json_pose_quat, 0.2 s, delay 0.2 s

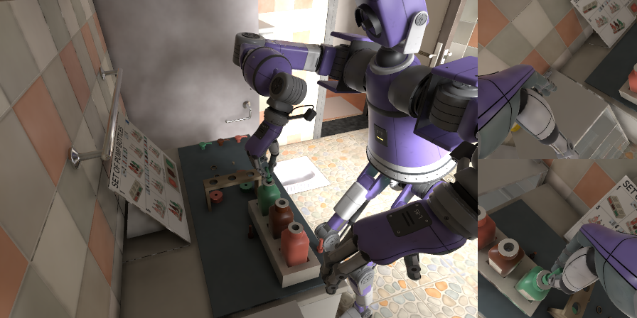R 448 3 1021, -18 -2 -98, 98 8 -18, 0, tips 15 37 124, 17 56 125, 7 45 64, -10 42 56. L 492 393 1122, 0 0 -100, -89 46 0, 96, tips 15 12 123, 21 -106 124, 4 -106 125, -13 -107 122. Base. Camera 744 548 1497, -30 -76 -57, -92 40 -5
{"right": {"position": [0.448, 0.003, 1.021], "rotation": [0.061, -0.674, -0.733, 0.067], "gripper": 0.000, "thumb": [0.015, 0.037, 0.124], "index": [0.017, 0.056, 0.125], "middle": [0.007, 0.045, 0.064], "ring": [-0.010, 0.042, 0.056]}, "left": {"position": [0.492, 0.393, 1.122], "rotation": [0.000, 0.519, -0.855, -0.002], "gripper": 0.096, "thumb": [0.015, 0.012, 0.123], "index": [0.021, -0.106, 0.124], "middle": [0.004, -0.106, 0.125], "ring": [-0.013, -0.107, 0.122]}, "base": [0.000, 0.000, 0.000]}

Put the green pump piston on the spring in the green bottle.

{"right": {"position": [0.449, 0.003, 1.015], "rotation": [0.050, -0.675, -0.732, 0.071], "thumb": [0.018, 0.046, 0.121], "index": [0.018, 0.047, 0.122], "middle": [0.007, 0.045, 0.063], "ring": [-0.010, 0.043, 0.055]}}
